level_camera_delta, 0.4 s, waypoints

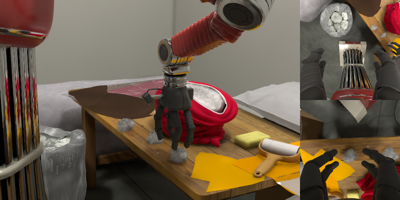R 70 457 1159, 0 100 0, -44 0 90, 61, tips 18 -39 146, 18 39 147, -18 39 147, -18 -39 147. L -318 79 1374, 0 100 0, 95 0 -30, 126, tips 18 74 147, 18 -74 147, -18 -74 147, -18 74 147. Camera 522, 0 29 96, 100 -2 0

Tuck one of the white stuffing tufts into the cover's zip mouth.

R500544500500500500478t500512500i500487500m500487500r500513500 L500500500
